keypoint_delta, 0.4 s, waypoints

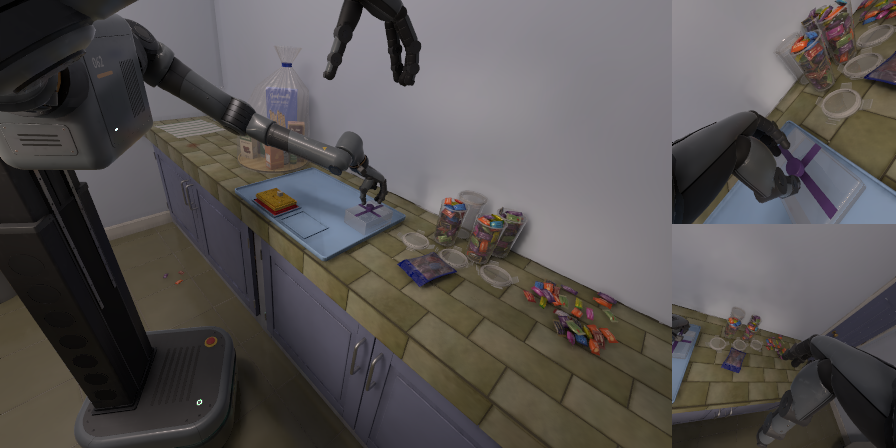R 52 53 525, 1 100 0, 98 -1 18, 96, tips 17 -11 123, 29 104 124, 6 105 125, -18 105 121. L 162 491 934, -1 100 2, -90 0 -43, 40, tips 17 -19 123, 26 -76 124, 6 -75 125, -13 -40 66. Base. Camera 1345, 4 54 84, 100 -8 0

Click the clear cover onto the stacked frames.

R500500500t500500501i500500500m500499500r500500500 L500524499496501499504501503t500500500i500500500m500500500r500500500 B500500500
